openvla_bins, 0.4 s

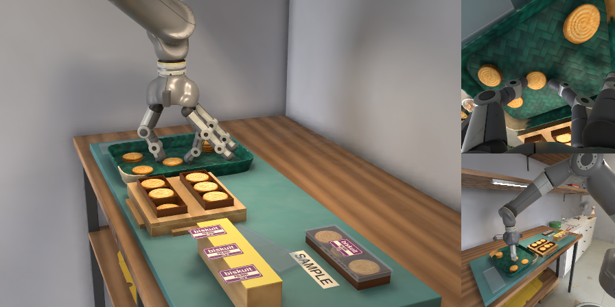R -123 -1 1297, 0 94 33, 99 4 -12, 40, tips 0 -33 176, 30 125 157, 0 31 178, -30 124 158. Base. Camera 467, 0 -95 -33

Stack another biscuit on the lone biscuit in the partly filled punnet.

128 128 128 128 128 128 32 128 138 128 128 128 128 128 118 128 128 128 128 128 128 128
